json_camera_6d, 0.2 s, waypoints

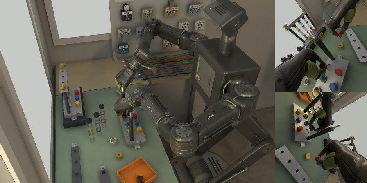R -82 -4 1379, -31 64 70, -51 51 -69, 3, tips 16 33 125, 16 57 126, 7 45 64, -10 42 57, -22 41 52. L -64 112 1278, 1 71 70, 92 28 -29, 10, tips 15 -31 125, 15 -68 125, 6 -43 64, -10 -41 57, -22 -41 51. Base. Camera 959, 0 -78 -63
{"right": {"position": [-0.082, -0.004, 1.379], "rotation": [0.802, 0.572, -0.171, -0.510, 0.509, -0.693], "gripper": 0.003, "thumb": [0.016, 0.033, 0.125], "index": [0.016, 0.057, 0.126], "middle": [0.007, 0.045, 0.064], "ring": [-0.010, 0.042, 0.057], "little": [-0.022, 0.041, 0.052]}, "left": {"position": [-0.064, 0.112, 1.278], "rotation": [0.399, -0.644, 0.653, 0.917, 0.276, -0.289], "gripper": 0.010, "thumb": [0.015, -0.031, 0.125], "index": [0.015, -0.068, 0.125], "middle": [0.006, -0.043, 0.064], "ring": [-0.010, -0.041, 0.057], "little": [-0.022, -0.041, 0.051]}, "base": [0.000, 0.000, 0.000]}

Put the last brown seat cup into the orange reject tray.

{"right": {"position": [-0.082, -0.004, 1.380], "rotation": [0.802, 0.573, -0.170, -0.511, 0.510, -0.692], "gripper": 0.000, "thumb": [0.017, 0.042, 0.123], "index": [0.018, 0.047, 0.123], "middle": [0.007, 0.045, 0.064], "ring": [-0.010, 0.043, 0.057], "little": [-0.021, 0.041, 0.052]}, "left": {"position": [-0.083, 0.104, 1.234], "rotation": [0.285, -0.669, 0.687, 0.959, 0.203, -0.200], "gripper": 0.000, "thumb": [0.016, -0.047, 0.120], "index": [0.017, -0.052, 0.120], "middle": [0.006, -0.044, 0.063], "ring": [-0.011, -0.042, 0.056], "little": [-0.021, -0.041, 0.051]}, "base": [0.000, 0.000, 0.000]}
